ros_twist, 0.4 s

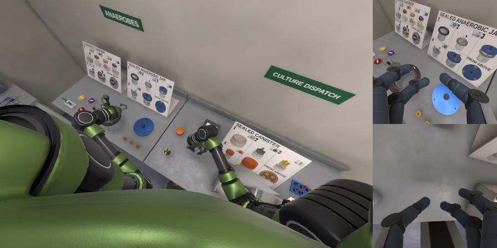R 331 -6 951, -18 -15 -97, -7 -98 17, 33, tips 0 -17 146, 12 49 146, -12 16 147. L 454 473 1148, 72 30 -62, 30 -95 -10, 33, tips 0 17 145, 12 -49 146, -12 -16 147. Base. Camera 94 13 1789, 44 8 -89, 18 -98 0

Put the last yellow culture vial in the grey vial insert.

right_twist: {linear: {x: 0.026, y: -0.231, z: 0.049}, angular: {x: -0.06, y: 0.06, z: -0.58}}
right_gripper: {position: 0.032}
right_thumb: {thumb_x: 0.000, thumb_y: 0.000, thumb_z: 0.000}
right_index: {index_x: 0.000, index_y: 0.000, index_z: 0.000}
right_middle: {middle_x: 0.000, middle_y: 0.000, middle_z: 0.000}
left_twist: {linear: {x: 0.000, y: -0.001, z: 0.000}, angular: {x: 0.00, y: 0.00, z: 0.00}}
left_gripper: {position: 0.033}
left_thumb: {thumb_x: 0.000, thumb_y: 0.000, thumb_z: 0.000}
left_index: {index_x: 0.000, index_y: 0.000, index_z: 0.000}
left_middle: {middle_x: 0.000, middle_y: 0.000, middle_z: 0.000}
cmd_vel: {linear: {x: 0.000, y: 0.000}, angular: {z: 0.000}}
